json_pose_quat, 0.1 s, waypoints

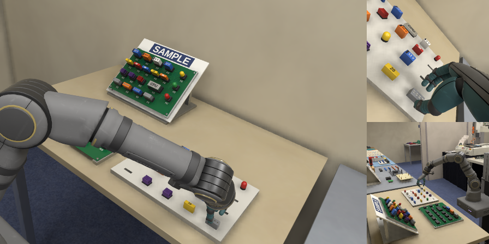R 443 -306 36, 0 0 -100, 100 -1 0, 27, tips 13 20 104, 20 60 105, 5 59 105. Base. Camera -52 -471 581, 74 43 -52, 57 -81 14
{"arm": {"position": [0.443, -0.306, 0.036], "rotation": [0.000, 0.710, 0.704, 0.003], "gripper": 0.027, "thumb": [0.013, 0.020, 0.104], "index": [0.020, 0.060, 0.105], "middle": [0.005, 0.059, 0.105]}, "base": [0.000, 0.000, 0.000]}

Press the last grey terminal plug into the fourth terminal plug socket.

{"arm": {"position": [0.444, -0.306, 0.016], "rotation": [-0.001, 0.706, 0.708, 0.004], "gripper": 0.017, "thumb": [0.013, 0.025, 0.104], "index": [0.020, 0.055, 0.105], "middle": [0.005, 0.053, 0.105]}}
